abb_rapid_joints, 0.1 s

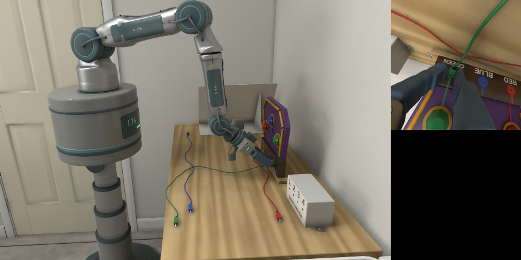R joints -1 73 100 -21 -43 2, 692 70 62, 71 26 -65, -35 94 -1, 20. Torso joints 367. Base. Camera 746 -1020 562, -28 90 -32, 96 29 -3
MoveAbsJ [-0.6,73.1,100.5,-21.4,-43.5,2.1], vmax, fine, tool0;
g_MoveTo 20.2;
Set_torso [366.9];
Set_base [0.0,0.0,0.0];

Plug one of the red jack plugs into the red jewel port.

MoveAbsJ [-1.2,70.6,103.7,-22.8,-43.9,2.0], vmax, fine, tool0;
g_MoveTo 28.2;
Set_base [0.2,0.1,0.0];
